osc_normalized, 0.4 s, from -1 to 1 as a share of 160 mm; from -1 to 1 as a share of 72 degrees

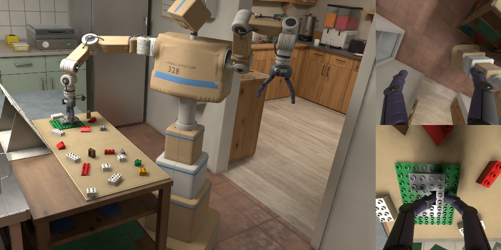R 326 -558 35, 1 1 -100, 58 81 1, 8, tips 0 -10 144, 0 15 145. L 300 501 383, 0 0 -100, 0 -100 0, 126, tips 0 75 146, 0 -74 147. Base. Camera 1815 644 831, -87 -30 -38, -36 93 9

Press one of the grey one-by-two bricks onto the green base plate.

[0.011, -0.001, 0.028, 0.000, 0.000, 0.000, 1.00, 0.000, -0.181, 0.106, 0.000, 0.269, 0.175, 0.004, -0.004, 0.000, 0.000, 0.000, 0.000, -1.00, 0.000, 0.000, 0.000, 0.000, 0.000, 0.000, 0.000, 0.000, 0.000]
